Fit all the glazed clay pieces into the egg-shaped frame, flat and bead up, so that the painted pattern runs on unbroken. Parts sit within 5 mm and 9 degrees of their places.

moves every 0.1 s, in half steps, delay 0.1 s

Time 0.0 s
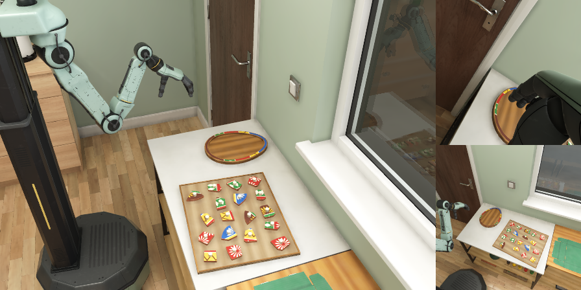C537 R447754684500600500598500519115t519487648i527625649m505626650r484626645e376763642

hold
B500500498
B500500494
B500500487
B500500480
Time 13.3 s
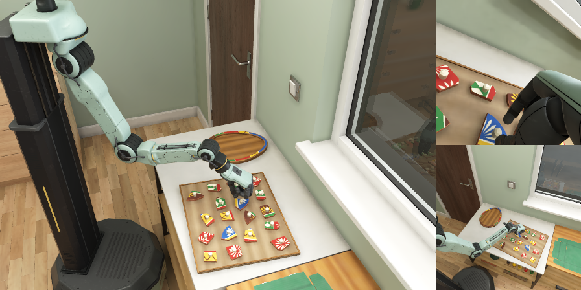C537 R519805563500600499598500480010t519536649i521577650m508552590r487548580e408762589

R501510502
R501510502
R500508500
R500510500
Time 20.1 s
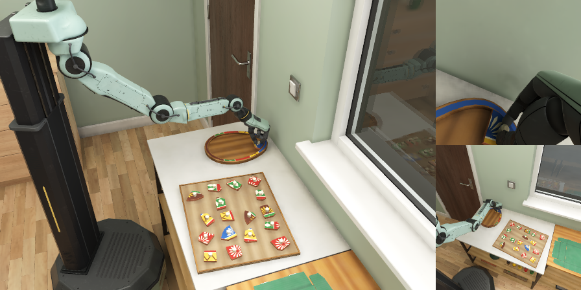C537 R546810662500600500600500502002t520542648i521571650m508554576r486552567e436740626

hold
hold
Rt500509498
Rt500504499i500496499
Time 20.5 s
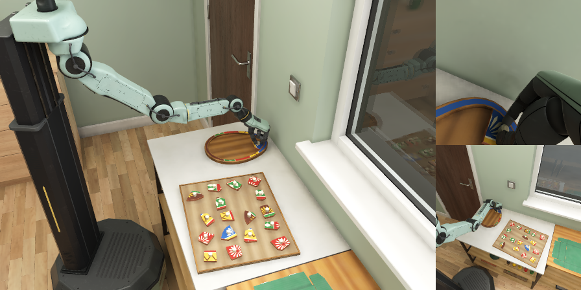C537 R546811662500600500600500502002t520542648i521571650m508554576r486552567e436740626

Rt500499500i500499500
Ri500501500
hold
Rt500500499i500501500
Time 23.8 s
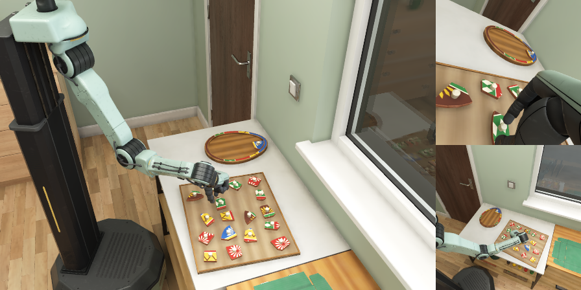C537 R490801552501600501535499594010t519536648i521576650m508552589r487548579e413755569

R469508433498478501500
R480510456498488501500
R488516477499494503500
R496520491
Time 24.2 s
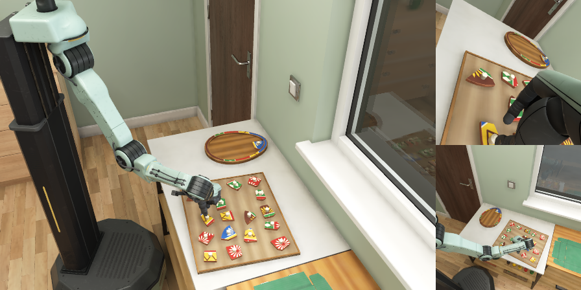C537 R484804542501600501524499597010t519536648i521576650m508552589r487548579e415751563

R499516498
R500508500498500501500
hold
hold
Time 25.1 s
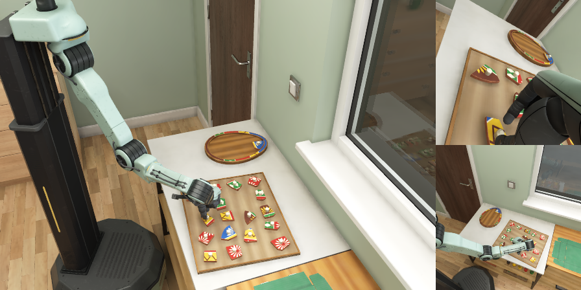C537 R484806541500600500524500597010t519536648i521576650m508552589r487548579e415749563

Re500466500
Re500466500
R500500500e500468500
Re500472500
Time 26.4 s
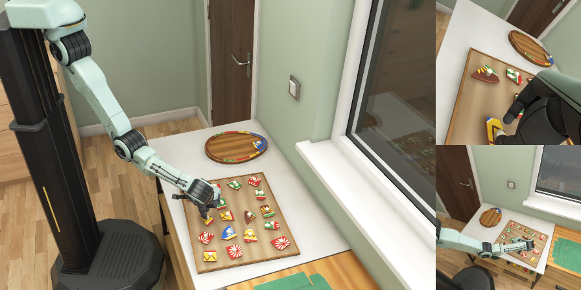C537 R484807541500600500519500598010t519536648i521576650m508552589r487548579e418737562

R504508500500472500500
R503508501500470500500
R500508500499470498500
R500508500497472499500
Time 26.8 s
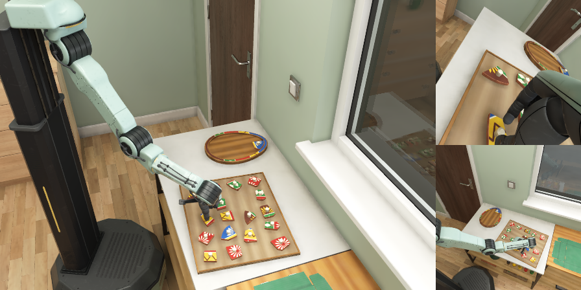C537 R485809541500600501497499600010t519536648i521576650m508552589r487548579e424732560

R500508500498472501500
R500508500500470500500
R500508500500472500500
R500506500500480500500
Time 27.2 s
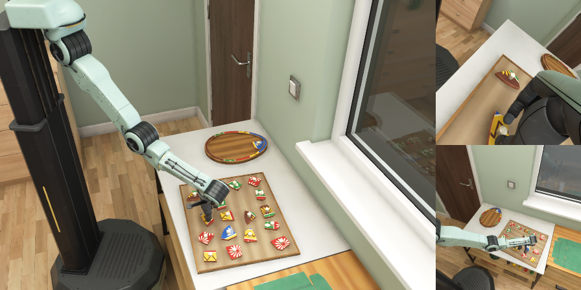C537 R485811541501600500475500597010t519536648i521576650m508552589r487548579e431725558

hold
hold
Ri500499500
Rt500503500i500496500
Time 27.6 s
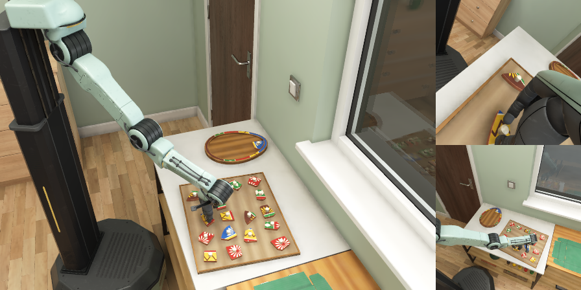C537 R485811541501600500469500595009t519536648i521576650m508552589r487548579e432724558

Rt500504500i500495500
Ri501495500
Rt500503500i501495500
Rt500501500i500499500
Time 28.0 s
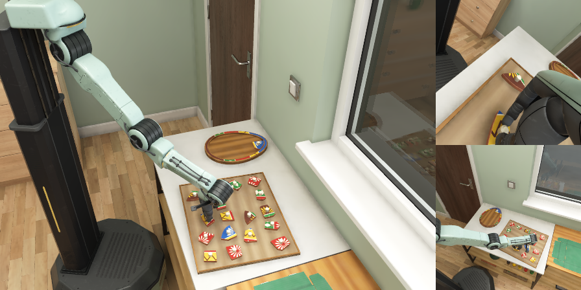C537 R485811541501600500469500595004t520539649i522571651m508552589r487548579e432724558

Rt500503499i500496498
Rt501506498i501493497m500500497r500500497
Rt501509497i502490497m500500496r500500496
R500482500
R501460502m500500496r500500497
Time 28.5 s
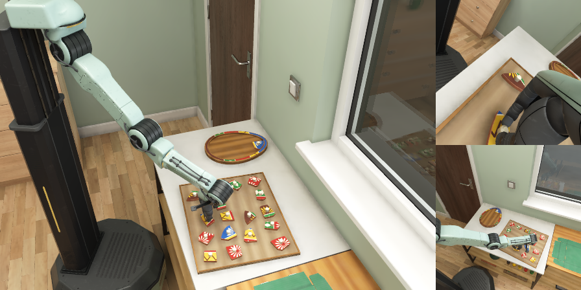C537 R485810541501600500469500595002t520540648i522570650m508553586r487548576e431725558

R504454509498506501500m500500496r500500497
R506458521499516503500m500500496r500500497
R513468543501522502500m500500496r500501497
R520478566502526499500m500500496r500501497
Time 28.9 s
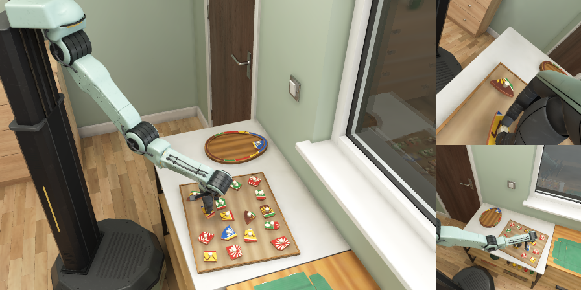C537 R487801546500600499478501598002t520540648i522570650m508553581r487549572e427732563

R527486589500536500500
R534490608500546500500m500500497r500501497
R537492618502552499500
R538494620502554499500m500501498r500501498
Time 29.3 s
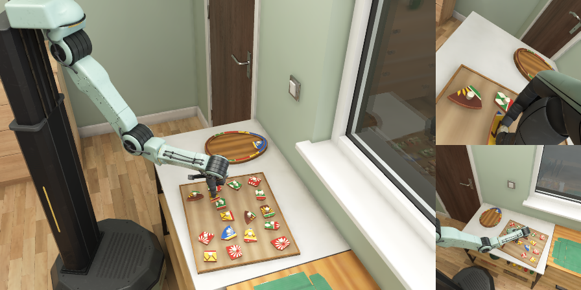C537 R494798568500600499511501599002t520540648i522570650m508553577r487550568e419742576

R537496618502556499500
R537496618502556499500
R537496618501554497500
R538496620501554497500
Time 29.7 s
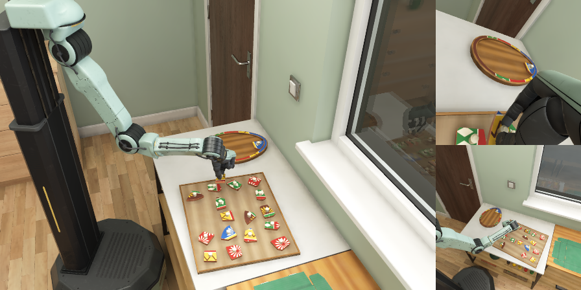C537 R502797594499600499550502586003t520540648i522570650m508554576r487551568e410749589

R537498618501554497500
R537500614501554497500
R536502607501550497500
R534504604501548497500
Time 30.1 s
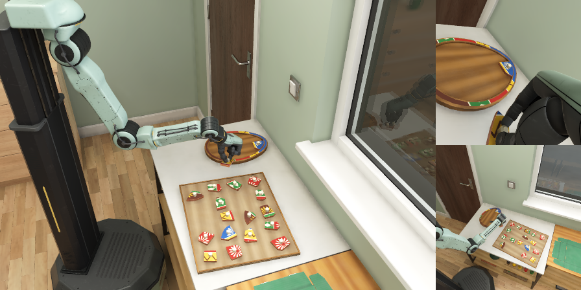C537 R510797619498600499580502560003t520540648i522570650m508554576r487551568e405752600

R532502600501546497500
R531502597500544496500
R532504594500544496500
R532506594499544498500
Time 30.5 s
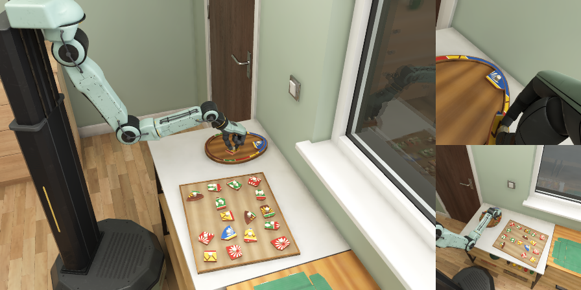C537 R516798641499600500596501529003t520540648i522570650m508554576r487551568e406751609

R531506597499544498500
R531504597499542498500
R531506592499542498500
R531506592499542498500
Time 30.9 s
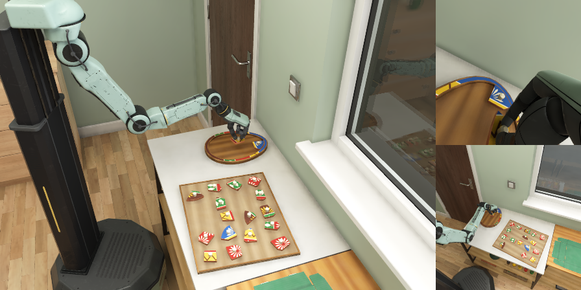C537 R523799661499600500600501497003t520540648i522570650m508554576r487551568e415745622

R526506583499538498500
R523504571500532500500
R519504560502528499500t502509498r500501500
R514506546501522497500
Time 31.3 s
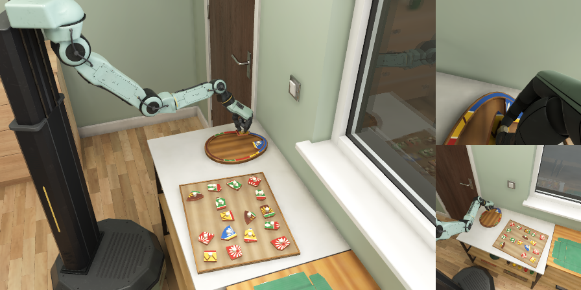C537 R528801678499600500596501471003t520540648i522570650m508554576r487551568e426733637

R509516531499514498500
R504530516500506500500
R502538504
R499526498
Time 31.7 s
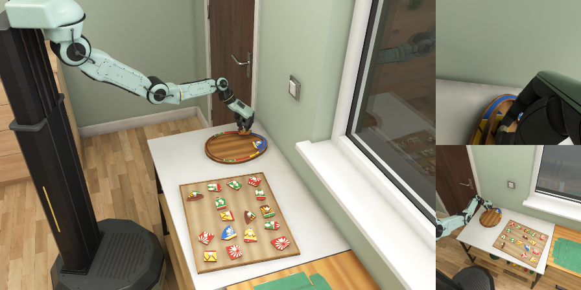C537 R530807682500600499594500465002t520541648i522570650m508554576r487552568e431725643

hold
hold
hold
R502500499
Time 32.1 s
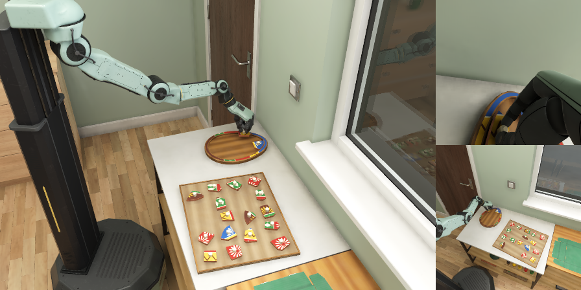C537 R529808682500600500594500465002t520541648i522570650m508554576r487552568e431725643

R502502499500498500500
R502502499
R499506498
R500506500
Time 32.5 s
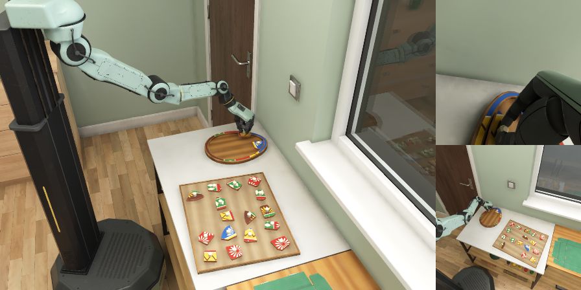C537 R530809682500600500594500466002t520541648i522570650m508554576r487552568e432725643

R500508500
R500508500
R500508500
hold
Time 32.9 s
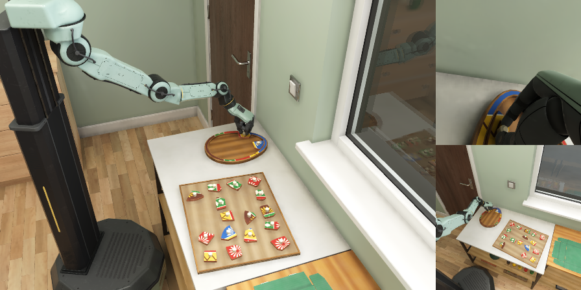C537 R530810682500600500594500466002t520540648i522570650m508554576r487552568e433723643

hold
Rt501506498i501494498
Rt500502499i500498499
Rt500499500i500501500
hold
Rt500499500i500501500
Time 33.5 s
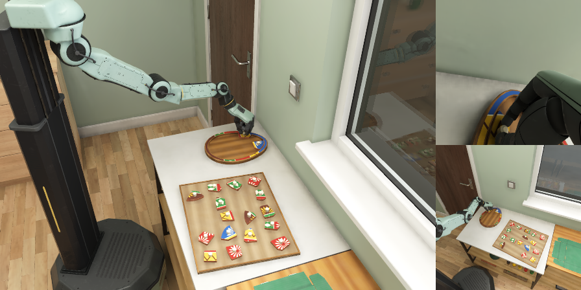C537 R530810682500600500594500466006t520538648i522572650m508554576r487552568e433723643

Rt500499500i500501500
Rt500497500i499503500
hold
Ri499504500m500500502r500499503
Rm500500505r500498507
R500498500m500499505r500497508
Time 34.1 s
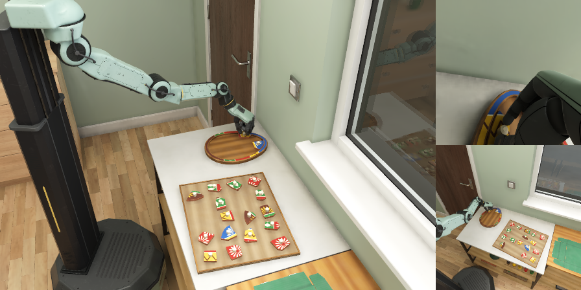C537 R530810682500600500594500466010t520536648i521576650m508554578r487550571e433723643

R500482500t499500500m500499508r500498507
R499466498m500500505r500499505
R497466486500498500500m499501504
R497472472500494500500m499500503r500500502
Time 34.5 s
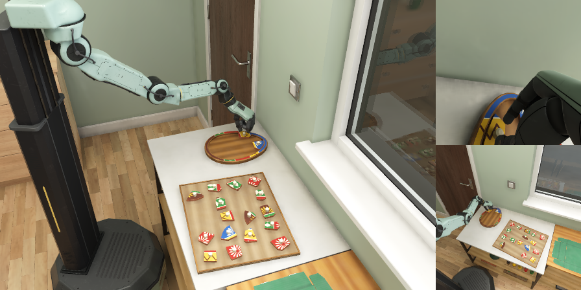C537 R530805681500600500594500467010t519536648i521577650m508553585r487548579e430728641

R494482452500488500500m500500503
R490486436500484500500
R486490415501482502500m500500502
R485492398501478502500
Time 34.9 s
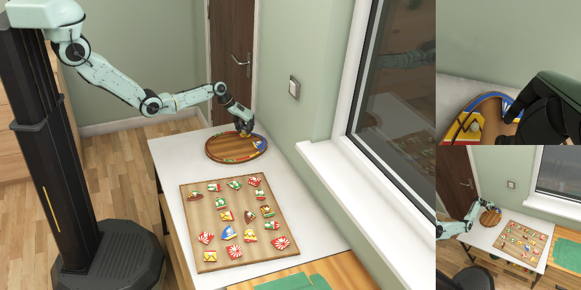C537 R528801667500600500597500477010t519536648i521577650m508553588r487548579e421739629

R481494386500474500500
R482494379500472500500
R481496378500472500500
R483496377500472500500
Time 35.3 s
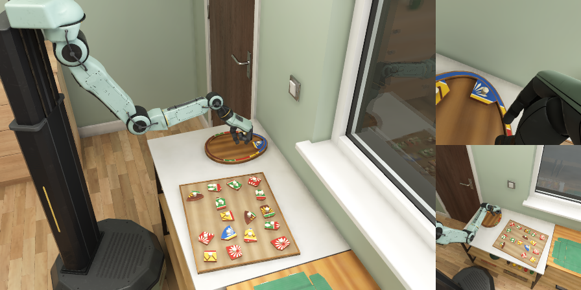C537 R524800641500600500600500498010t519536648i521577650m508553589r487548580e411749613

R484496378500472500500
R483496377498472501500
R481498378498472501500
R481500378498472501500
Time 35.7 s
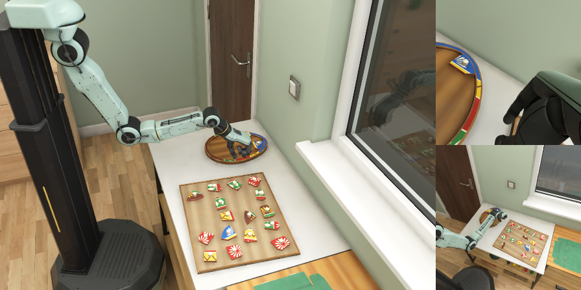C537 R520799614500600500598499520010t519536648i521577650m508553589r487548580e405752601

R481502378498472501500
R484500378500472500500
R484500378501472502500
R481504378499472503500
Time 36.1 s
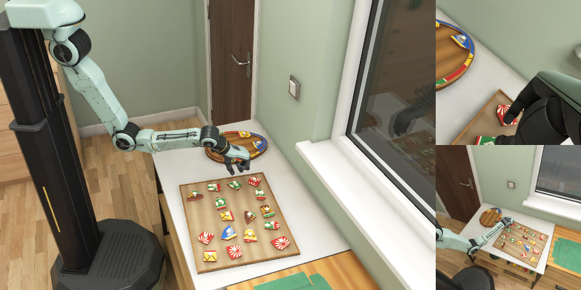C537 R516799587500600501592499540010t519536648i521577650m508553589r487548580e407751591

R483504377498472501500
R481504378498472501500
R482504379498474501500
R482506379498474501500
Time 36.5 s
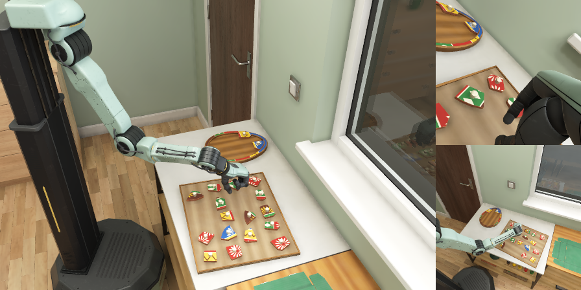C537 R511800560500600500581500559010t519536648i521577650m508553589r487548580e413745577

R484506383498474501500
R485506395500476500500
R486506406500478500500
R488504419498480501500
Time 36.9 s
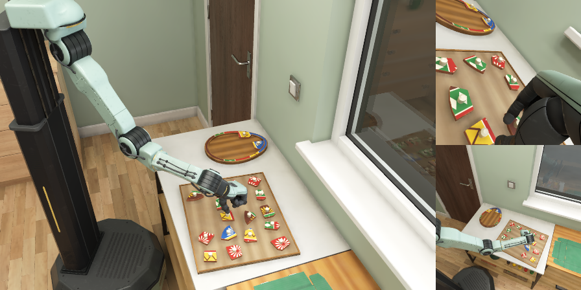C537 R508801537501600501569499573010t519536648i521577650m508553589r487548580e422734561

R490502431498484501500
R491504442498488501500
R494508456498490501500
R497512472498494501500
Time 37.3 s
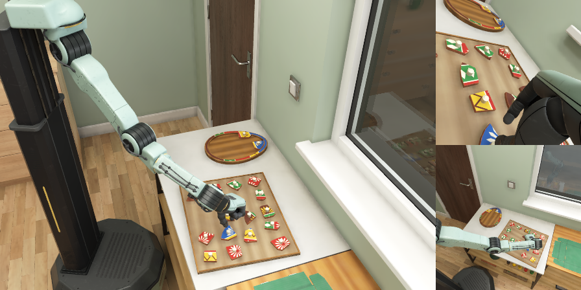C537 R506803524500600501561499580010t519536648i521577650m508553589r487548580e429721549

R498518487
R499518498
R501510502
hold
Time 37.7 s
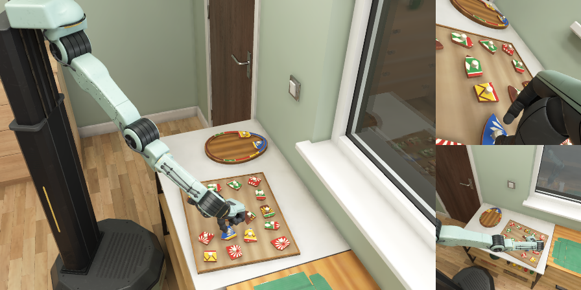C537 R506806522500600500560500580010t519536648i521577650m508553589r487548580e431715546

R500500500
hold
hold
R500498500
Re496516504
